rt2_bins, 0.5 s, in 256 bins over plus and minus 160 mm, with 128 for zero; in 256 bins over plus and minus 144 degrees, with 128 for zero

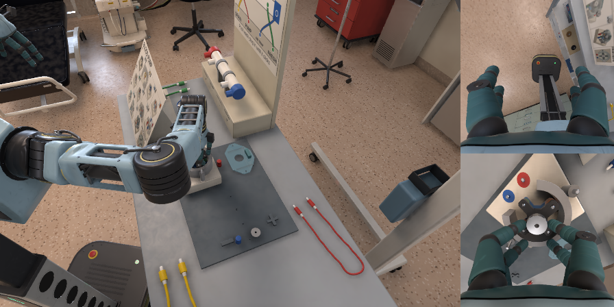R 327 -480 116, 0 0 -100, 99 -16 0, 31, tips 19 -24 131, 19 23 131, -19 24 131, -19 -23 130. L 446 138 356, 0 0 -100, 0 -100 0, 112, tips 19 66 131, 19 -66 131, -19 -66 131, -19 66 131. Base. Camera -233 -677 848, 62 10 -78, 16 -99 0

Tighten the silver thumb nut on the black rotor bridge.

0 128 128 128 128 128 128 213 128 132 128 128 125 128 128 124 128 128 135 128 128 128 128 128 128 128 0 128 128 128 128 128 128 128 128 128 128 128 128 128 128 128
